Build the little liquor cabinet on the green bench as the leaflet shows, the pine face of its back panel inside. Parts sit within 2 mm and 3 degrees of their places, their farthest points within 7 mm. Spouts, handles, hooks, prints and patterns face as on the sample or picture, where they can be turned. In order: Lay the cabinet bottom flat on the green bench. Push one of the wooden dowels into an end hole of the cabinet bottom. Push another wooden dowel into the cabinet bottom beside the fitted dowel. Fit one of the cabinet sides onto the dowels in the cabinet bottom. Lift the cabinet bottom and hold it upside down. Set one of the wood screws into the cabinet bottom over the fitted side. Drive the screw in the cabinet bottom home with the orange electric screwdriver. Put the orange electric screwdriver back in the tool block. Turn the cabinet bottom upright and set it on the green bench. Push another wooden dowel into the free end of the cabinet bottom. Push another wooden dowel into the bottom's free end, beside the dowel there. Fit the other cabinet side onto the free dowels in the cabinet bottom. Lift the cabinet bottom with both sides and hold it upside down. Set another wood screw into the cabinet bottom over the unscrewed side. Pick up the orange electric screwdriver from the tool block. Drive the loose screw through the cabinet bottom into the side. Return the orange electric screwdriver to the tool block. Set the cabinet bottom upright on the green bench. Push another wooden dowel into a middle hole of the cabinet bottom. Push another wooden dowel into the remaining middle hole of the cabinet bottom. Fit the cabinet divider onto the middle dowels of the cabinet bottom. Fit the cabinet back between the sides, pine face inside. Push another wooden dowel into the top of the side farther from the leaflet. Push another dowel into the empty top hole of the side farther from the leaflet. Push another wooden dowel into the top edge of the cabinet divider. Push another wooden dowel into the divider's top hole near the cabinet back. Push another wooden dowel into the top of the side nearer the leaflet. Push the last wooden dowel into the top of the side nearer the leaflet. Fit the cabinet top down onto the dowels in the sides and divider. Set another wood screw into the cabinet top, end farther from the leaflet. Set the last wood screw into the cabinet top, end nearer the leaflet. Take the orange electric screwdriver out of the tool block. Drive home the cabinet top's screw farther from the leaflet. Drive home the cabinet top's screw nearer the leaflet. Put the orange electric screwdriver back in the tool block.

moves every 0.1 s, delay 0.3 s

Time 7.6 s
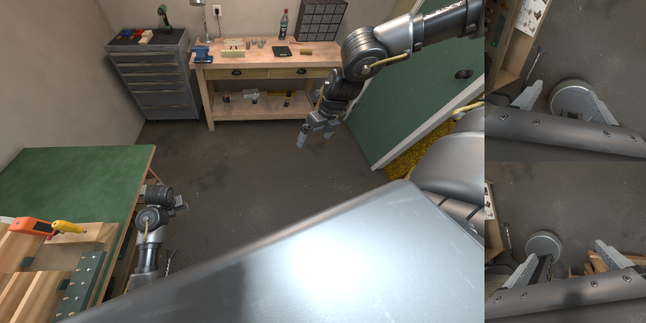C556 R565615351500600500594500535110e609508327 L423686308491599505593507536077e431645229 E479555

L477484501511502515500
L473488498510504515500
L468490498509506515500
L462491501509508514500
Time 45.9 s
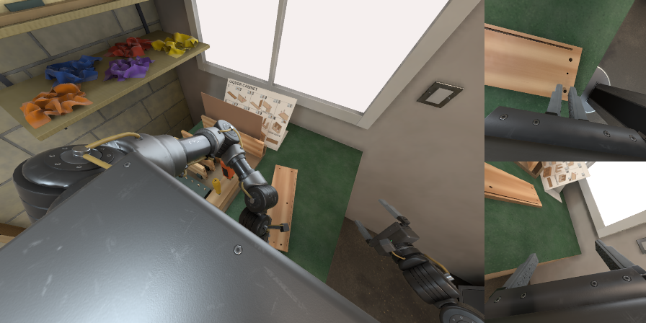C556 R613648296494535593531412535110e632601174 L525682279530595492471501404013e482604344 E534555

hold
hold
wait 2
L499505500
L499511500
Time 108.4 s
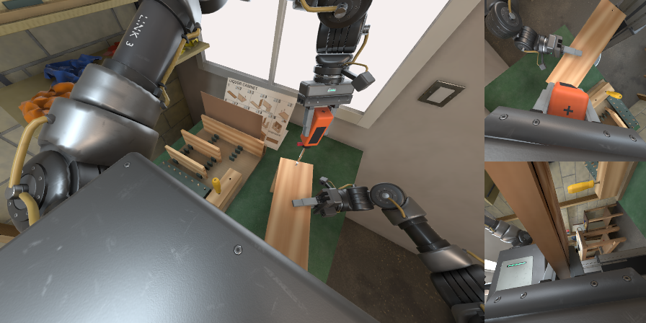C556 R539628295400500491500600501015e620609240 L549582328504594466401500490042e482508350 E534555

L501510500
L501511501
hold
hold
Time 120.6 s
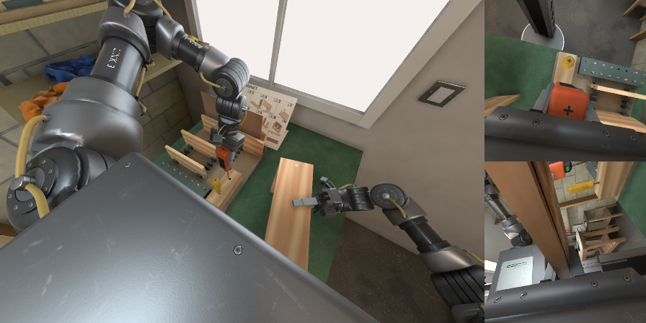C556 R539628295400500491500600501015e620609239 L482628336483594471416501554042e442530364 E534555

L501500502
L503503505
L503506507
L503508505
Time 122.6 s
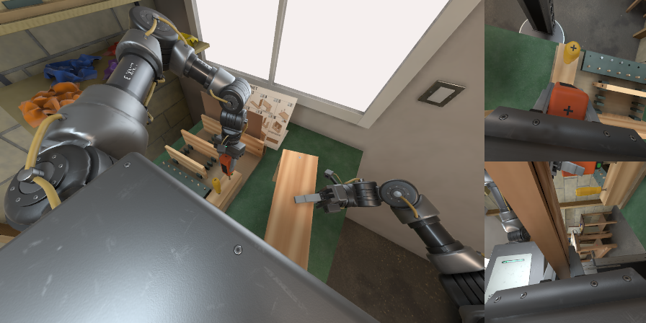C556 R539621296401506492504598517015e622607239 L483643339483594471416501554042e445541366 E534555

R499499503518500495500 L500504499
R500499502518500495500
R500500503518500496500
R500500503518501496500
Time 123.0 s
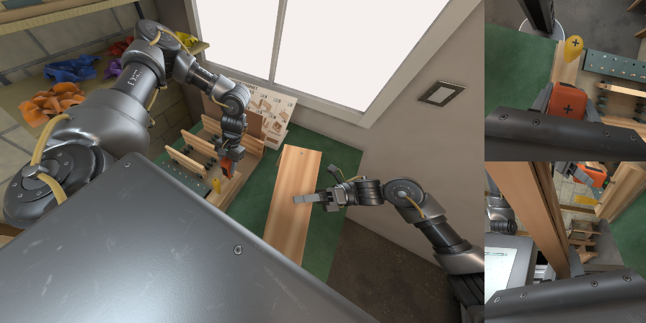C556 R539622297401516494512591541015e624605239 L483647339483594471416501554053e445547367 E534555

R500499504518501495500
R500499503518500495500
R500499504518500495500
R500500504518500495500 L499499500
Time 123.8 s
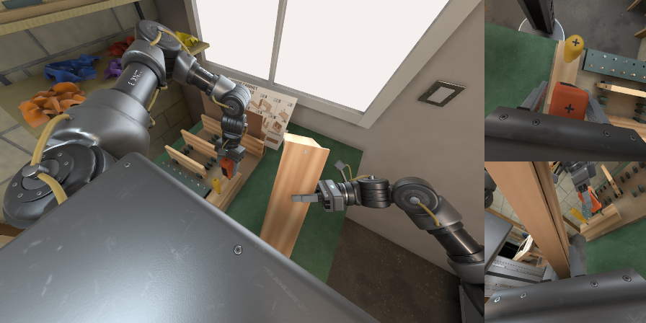C556 R539623300405530507524556579015e627602236 L483647339483594471416501554066e445547367 E534555

R500498504518501495500 L499461499
R500498504518500496500 L500464499
R500498504518500495500 L500472500
R500499504518500495500 L500481500e498484497
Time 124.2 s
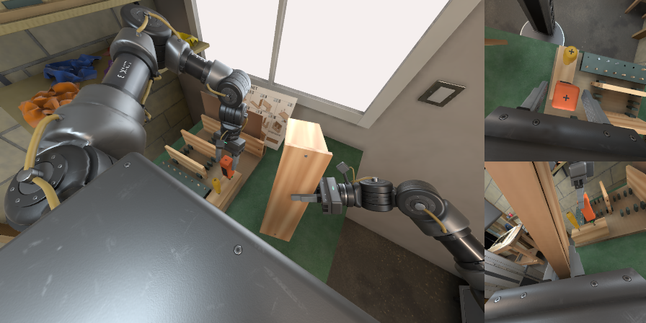C556 R539623302408535516528533590015e629601234 L483634339483594471416501554066e442540366 E534555

R500500504518499495500 L500491500
R500500503518498496500
R500501503517497495500 L499500499
R499502503517496495500
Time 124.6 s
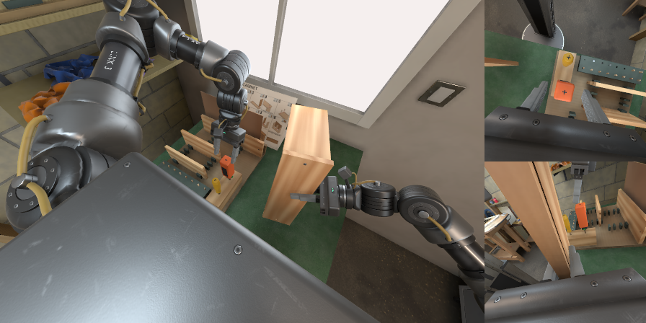C556 R539623304410536525529507595015e630602231 L483624339483594471416501554066e440532365 E534555

R499504503517495494500
R499506502517495494500
R500508503516496494500
R500510503516496494500
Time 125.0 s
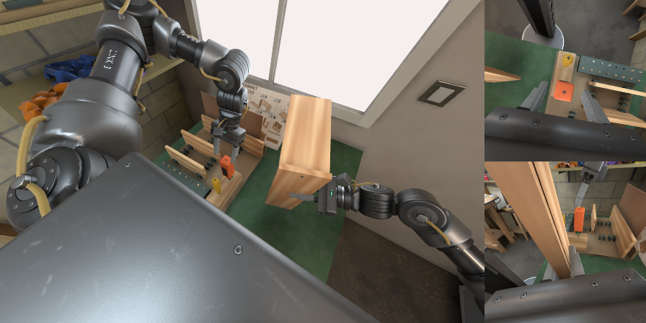C556 R539625305412537529524481595015e630602230 L483624339483594471416501554066e440531365 E534555

R500511503516496494500
R500513503516496494500
R500516502516497493500
R500517502516497493500
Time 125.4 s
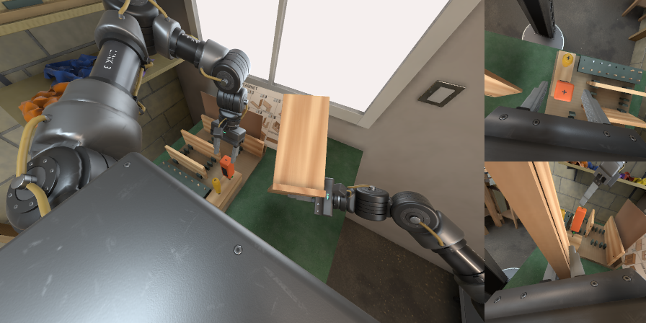C556 R538629307413538532514457589015e630603230 L483624339483594471416501554066e440531365 E534555

R500518503516496493500
R500520503516496493500
R500522503515497492500
R500524503515498492500
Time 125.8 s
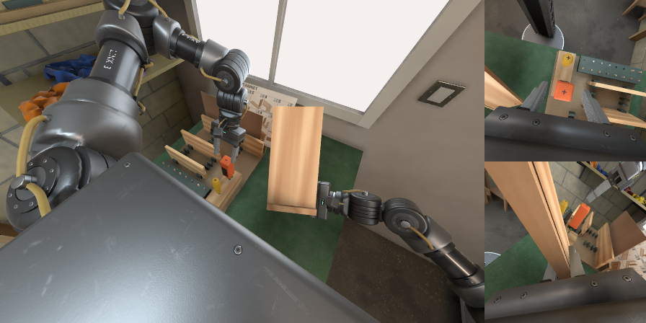C556 R538636308416539537504436577015e628606228 L483624339483594471416501554066e440531365 E534555

R500525503515498492500
R500526502515498492500e494508495
R501527503515498491500
R501528503515498491500
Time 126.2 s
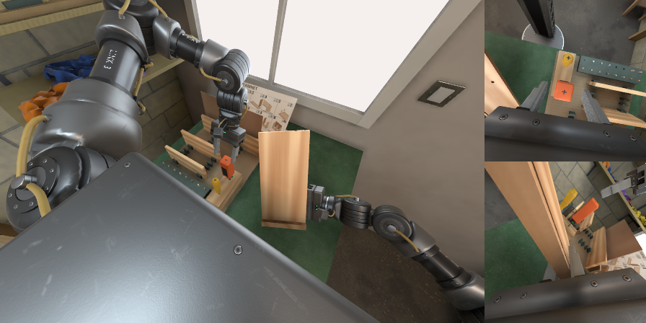C556 R538646310419540542491420560015e626609227 L483624339483594471416501554066e440531364 E534555

R500529503515499492500
R500529504515499492500
R500531503515499491500
R500530503514500492500
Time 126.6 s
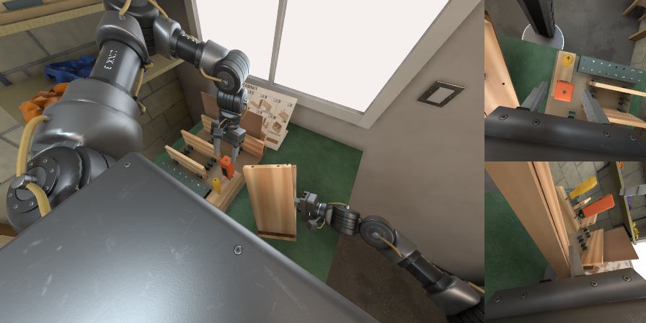C556 R539658311423541549478411540015e623613224 L483624339483594471416501554066e440531365 E534555

R500526502512500493500
R499519502509500495500
R496505502505500497500
R494494502
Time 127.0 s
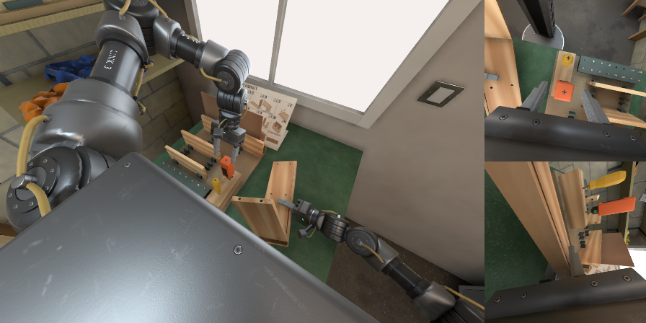C556 R539671313428539557465408519015e618620222 L483624339483594471416501554066e440531365 E534555

R495490502500500501500
hold
hold
hold
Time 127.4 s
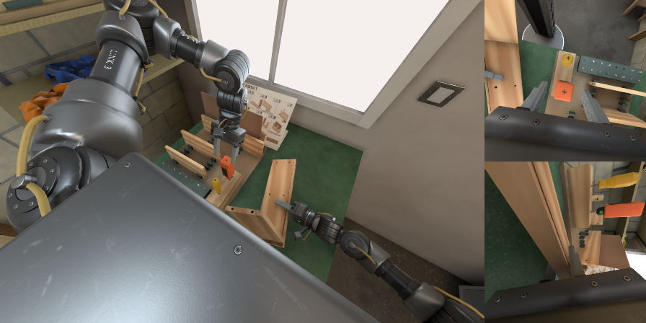C556 R537673314430539560460409513015e615622221 L483624339483594471416501554066e440531365 E534555

R501507500 L493499502499496499460
R500515500 L484500505499492498460
R499519500500499500500 L473502508498488498460
R498517501 L466504511497484498473
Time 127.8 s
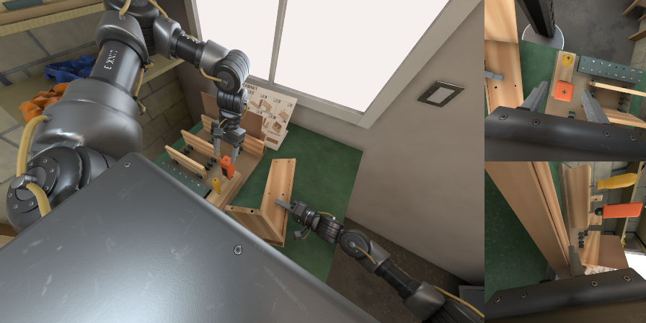C556 R537673314430539560461409513015e615622222 L483624339483594471416501554066e440531365 E534555

R499514500500500500500 L463506513497482497500
R499510499 L463508515498481497500
R500506499 L462512515499481498500
R501506500500500500513 L459516515499481499500
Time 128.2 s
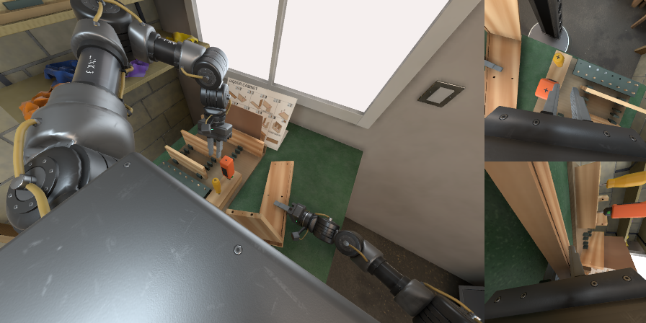C556 R537681315429539559460409512015e612624223 L471625343492593465407506536022e424534362 E534555

L456520514499481500500
L454523514499481500500
L453526512500482501500
L454528510500483501500
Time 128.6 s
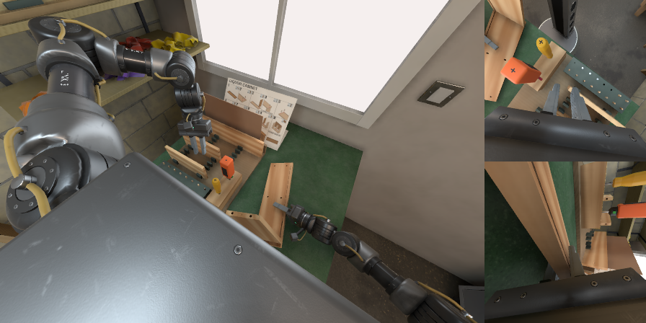C556 R537684315430539559459409512015e610625224 L455631349505593462401509510022e402541355 E534555

R500500499 L455530507501484502500
L455531506501484502500
L455532504501484503500
R500500499500500500508 L455534502501485503500
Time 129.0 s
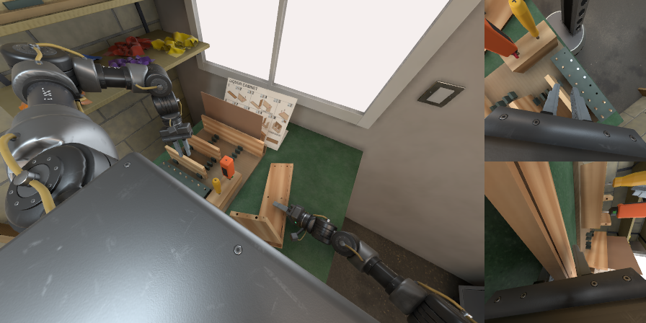C556 R537684315430539559460409512028e611625224 L436642354514592464402508484022e387549345 E534555

R502499499499500497500 L457536500501485503500
R505499498498500494500 L459536498502486503500
R507499498498500492500 L462536497502486504500
R507499498498500492506 L466534496502487505500e497508495
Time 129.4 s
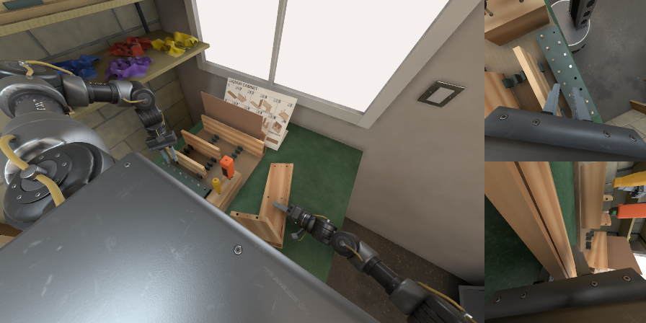C556 R537684314430539559459409512028e611625224 L418655355518593468407505463022e379554337 E534555

R506499498497500492500 L475528497501490504500e500507498
R506499498497500491500 L484519498501493502500e501505499
R507500498497500491500 L493509499501496501500e500503499
R507500498497500491505
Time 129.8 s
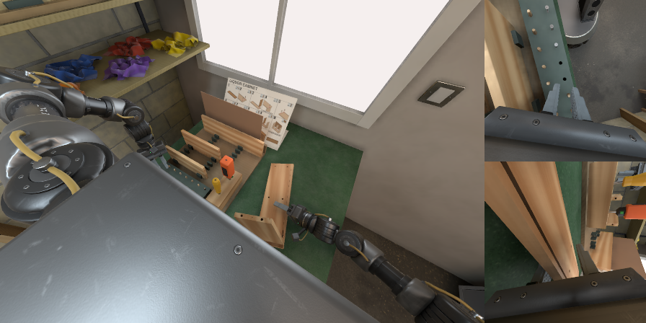C556 R539683314434548558450415515043e613623224 L403670354518595473416501446022e376557334 E534555

R507500498497500492500
R506500498498500492500
R506501497498500491500 L500500500
R506500498497500491506
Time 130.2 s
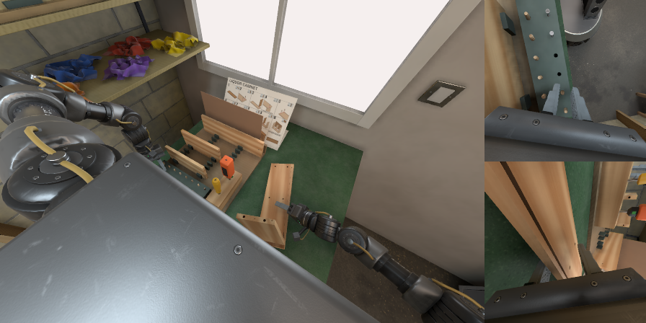C556 R542683313441558556440422518048e616620225 L400673353518595475419500442022e376558333 E534555

R506500498497500492500
R507501498497500492500
R511501496498500493500
R514498496499500494500
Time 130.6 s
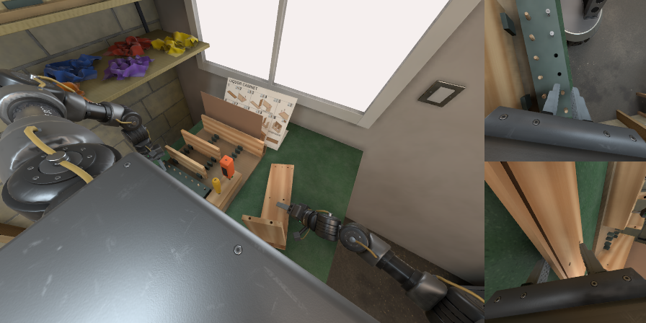C556 R545684312449567554431431521054e617618227 L400673354518595475419500442022e376558333 E534555

R515487495499500497500
R513475496
R510472497
R506479497e512486501
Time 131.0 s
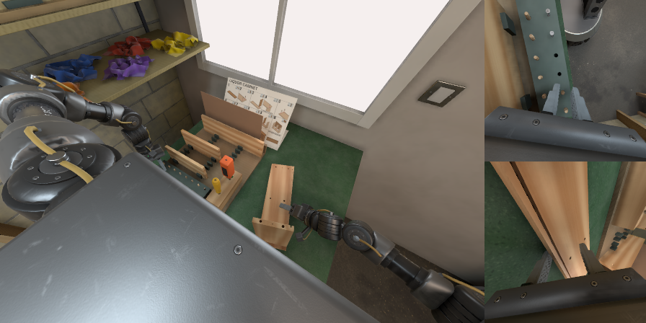C556 R549684311455573552425438522054e619616228 L400674353518595475418500442022e376558333 E534555

R503488499 L500500500
R501496499
hold
R500500500
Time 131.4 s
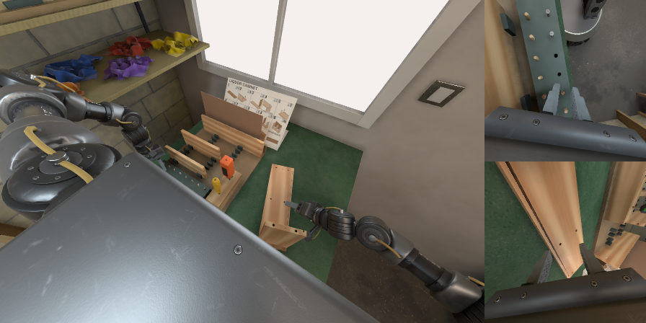C556 R553674310455573552425438522054e625610228 L400673354518595475418500442022e376558333 E534555

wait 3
L501500500
hold
L501500500
hold
hold
L498505503
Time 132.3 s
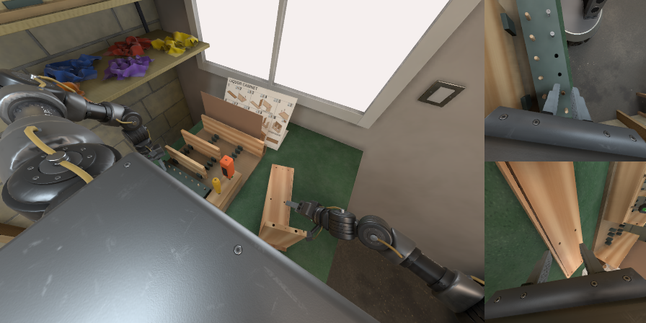C556 R553674310455573552425438523054e626609228 L400674354518595475418500442022e376558333 E534555

L496511505
L497513505
L498512503
L500507501
hold
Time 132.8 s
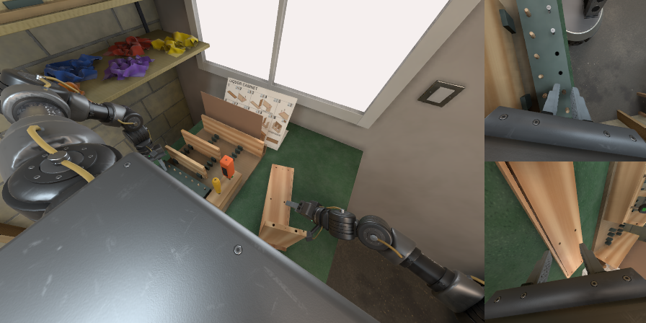C556 R553674310455573552425438522054e626609228 L400676355518595475418500442022e377559335 E534555

hold
L500499499500500500478
hold
L500500500
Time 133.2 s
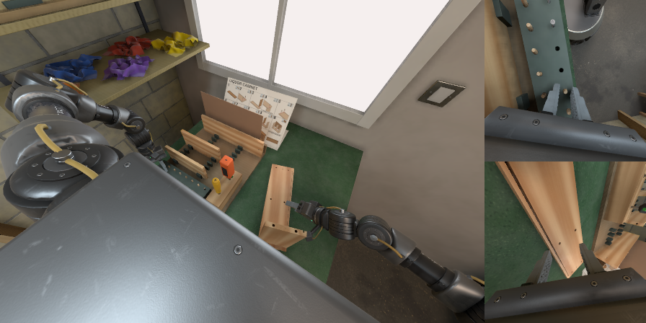C556 R553674310455573552425438523054e626609228 L399679355518595475418500442022e379561337 E534555

hold
hold
hold
L500499500
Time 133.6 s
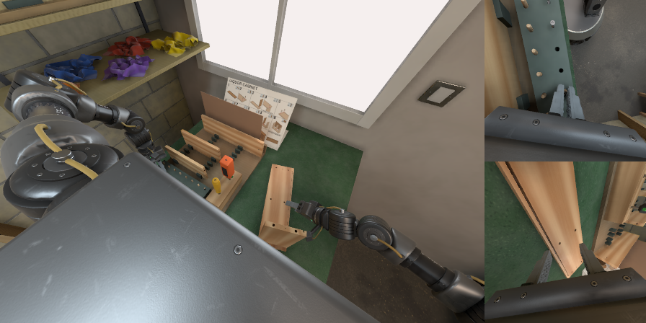C556 R553674310455573552425438523054e626609228 L399679355518595474418500442007e379561337 E534555

L500493500
L500486500
L500479500
L502476500
L511471501500498501500
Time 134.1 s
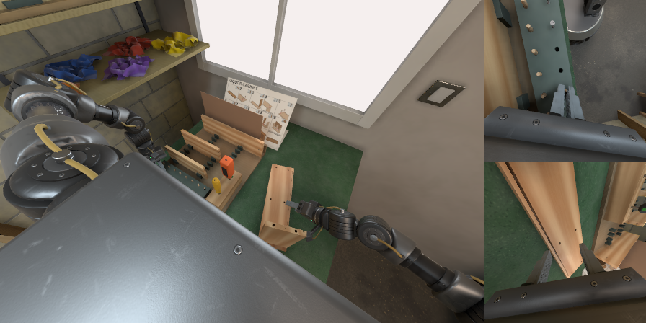C556 R553674310455573552425438523054e626609228 L399678355518595474418500442006e379560336 E534555

L522467502500495501500
L534465503500492501500
L541465503500491501500
L547467504500490501500
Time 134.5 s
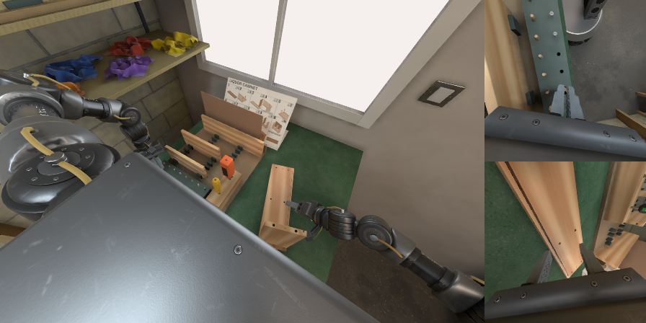C556 R553674310455573552425438522054e626609228 L401668356518595475419500441006e374557332 E534555

L549471504501490501500
L551475505501490500500
L553478505500490500500
L554482505500490500500
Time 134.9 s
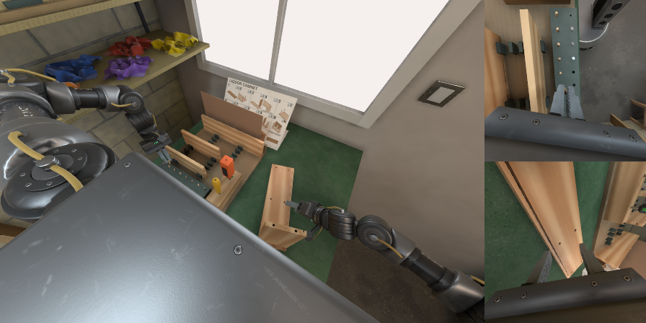C556 R553674310455573552425438522054e626609228 L416654357519596478427499432006e373555330 E534555

L555485505500490500500
L555488504500490500500
L556490504500490500500
L556494504501490500500
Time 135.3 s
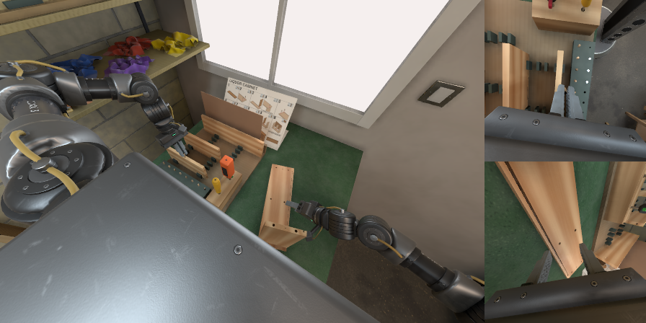C556 R553674310455573552425438523054e626609228 L438645359521596482437499422006e379554337 E534555

L557496505501490500500
L556499505500490500500
L556501505500490500500e544501525
L556504505500490500500e547503523
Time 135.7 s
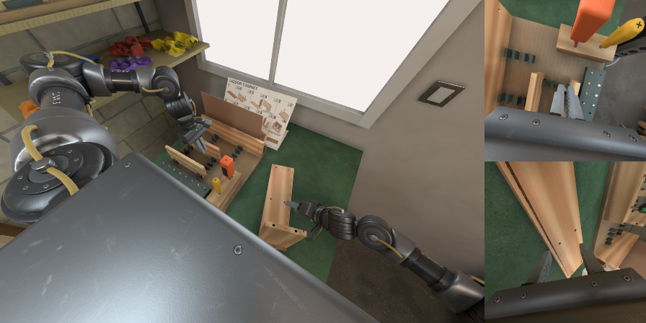C556 R553674310455573552425438523054e626609228 L460641361523596486449499414006e391554348 E534555

L556506505501490499500e549506521
L555510504501490499500e548509517
L555512504501490499500e548510514
L555514505500490499500e550512511
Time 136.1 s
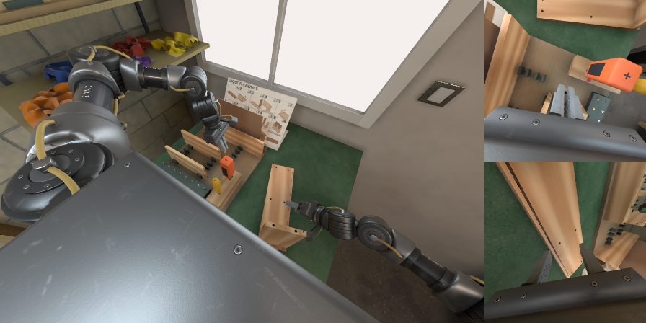C556 R553674310455573552425438523054e626609228 L483642363524596489462499408006e410556359 E534555

L554518505500490499500e551514508
L551521504500491499500
L549524504501491499500
L549527504501490499500
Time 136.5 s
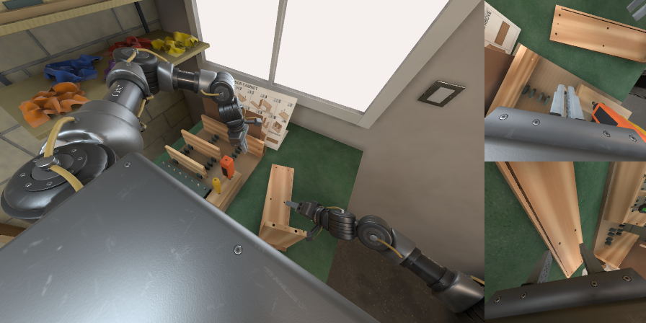C556 R553674310455573552425438523054e626609228 L506646365526596493475500403006e431559365 E534555

L547530504500490499500
L544533504500490499500
L541536504500490498500
L537538504501490498500
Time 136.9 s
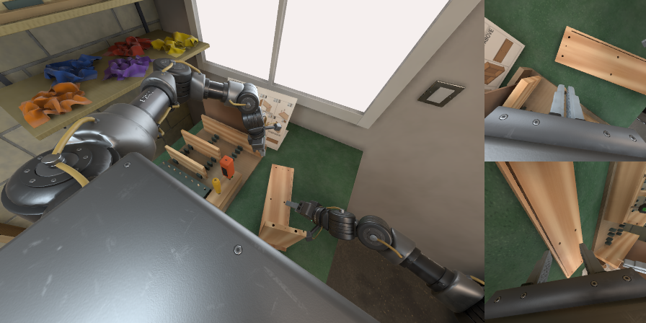C556 R553674310455573552425438523054e626609228 L527656366528596497489500401006e451567366 E534555

L531537504501491499500
L523530503501493499500
L514521502500496499500
L505510502
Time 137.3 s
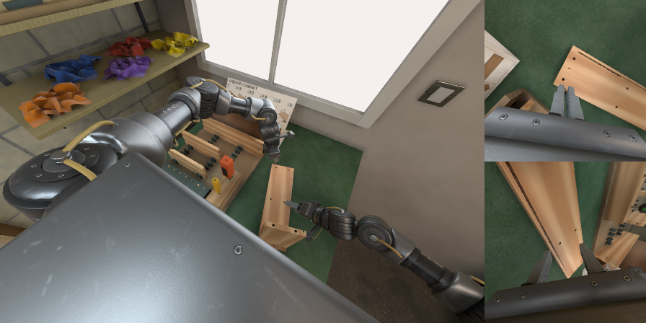C556 R553674310455573552425438523054e625609228 L544670368530595500503499400006e468578361 E534555

L501503501
L499500501
hold
hold
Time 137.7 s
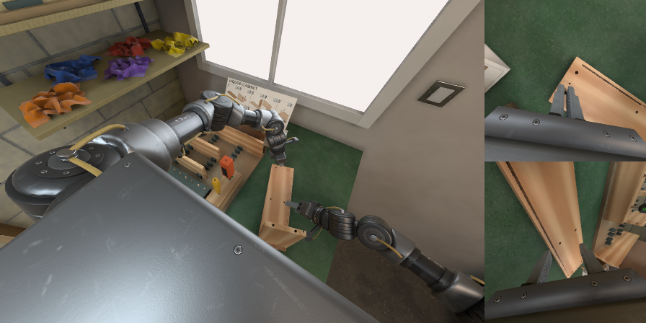C556 R553674310455573552425438523054e625609228 L551680369531595502509499400006e476585356 E534555

L495502499e496498502
L489503499e491498504
L487504499
L489505500
